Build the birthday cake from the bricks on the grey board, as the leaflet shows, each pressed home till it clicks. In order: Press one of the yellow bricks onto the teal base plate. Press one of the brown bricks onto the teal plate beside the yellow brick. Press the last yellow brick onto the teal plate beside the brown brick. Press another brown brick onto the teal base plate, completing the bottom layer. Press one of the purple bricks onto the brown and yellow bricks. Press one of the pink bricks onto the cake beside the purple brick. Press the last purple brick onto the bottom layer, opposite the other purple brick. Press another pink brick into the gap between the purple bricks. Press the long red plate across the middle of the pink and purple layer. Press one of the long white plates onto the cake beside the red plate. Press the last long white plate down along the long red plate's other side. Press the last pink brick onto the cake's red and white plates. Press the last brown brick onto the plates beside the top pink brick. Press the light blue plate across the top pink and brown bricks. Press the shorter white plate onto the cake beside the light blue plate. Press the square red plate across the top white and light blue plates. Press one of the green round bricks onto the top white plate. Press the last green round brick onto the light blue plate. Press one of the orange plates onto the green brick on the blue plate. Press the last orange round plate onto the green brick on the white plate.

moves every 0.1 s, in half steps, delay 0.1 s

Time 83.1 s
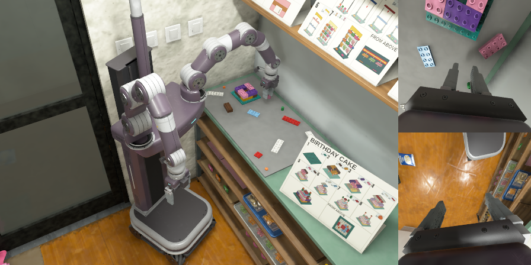C544 R473816486499600501562500578094e455696509 L595833658500600500577500563031e551722642

L578508400499478497500
L577510402501480498500
L570510408500482500500
L561510419499484497500
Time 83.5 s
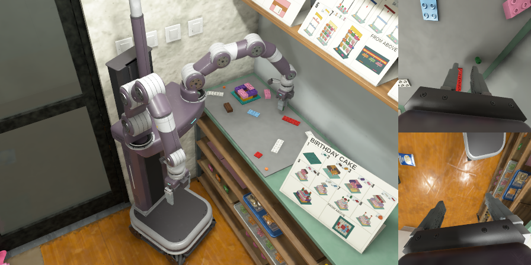C544 R473816486499600501562500578094e455696509 L611836636499600501567500575031e560730628

L547508439499488497500
L532508459499492497500
L515508478
L502506494498498499500
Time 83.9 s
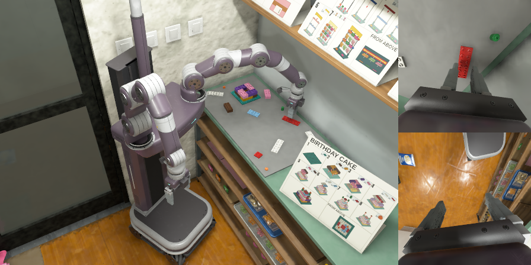C544 R473816486499600501562500578094e455696509 L621838625500600501560500580031e565738620

hold
hold
L498498499
hold
L498500499
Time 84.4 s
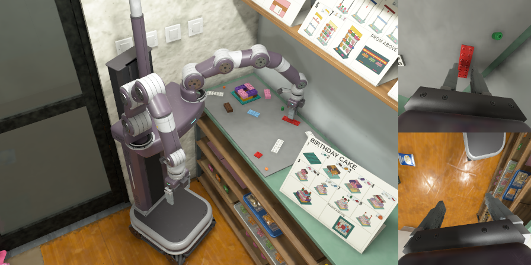C544 R473816486499600501562500578094e455696509 L621839624500600500560500580031e566739620

L498512499
L496524498
L496528498
L498524499
